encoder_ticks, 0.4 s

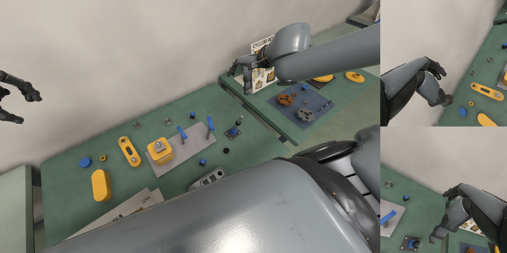R joints 9 143 -33 141 65 -13 71, 463 -358 342, 0 0 -100, 100 0 0, 96, tips 17 -13 122, 29 106 123, 6 107 125, -13 40 67. L joints 4 79 21 136 82 -82 30, 470 299 445, 0 -1 -100, -96 27 0, 54, tips 17 -11 124, 27 -82 125, 6 -82 125, -13 -40 66. Torso joints 753. Base. Camera 115 -23 713, 49 -18 -85, -34 -94 0
2154,3675,1676,3647,2788,1896,2854,96,17,-13,122,29,106,123,6,107,125,-13,40,67,2093,2947,2282,3597,2977,1111,2388,54,17,-11,124,27,-82,125,6,-82,125,-13,-40,66,753,0,0,2048

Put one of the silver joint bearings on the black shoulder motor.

2153,3675,1676,3647,2788,1896,2854,96,17,-13,122,29,106,124,6,107,125,-13,40,67,2093,2947,2265,3599,2964,1123,2392,56,17,-9,124,27,-84,125,6,-84,125,-13,-40,66,753,0,0,2048
